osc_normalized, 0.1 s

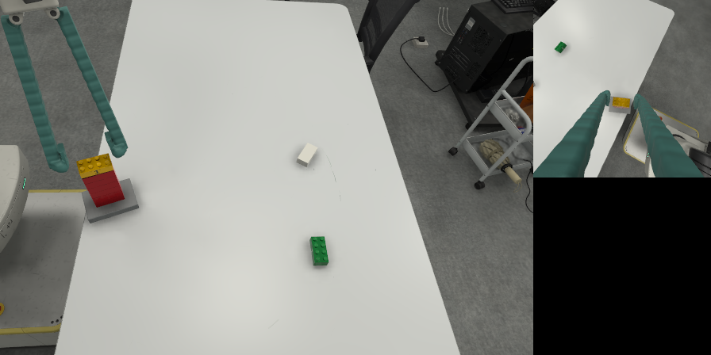R 530 -91 199, 12 -34 -93, -94 -35 0, 80. Camera 786 -589 825, 12 56 -82, 99 -7 10

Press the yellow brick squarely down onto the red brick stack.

[0.001, -0.002, 0.001, 0.046, 0.017, 0.000, 0.58]
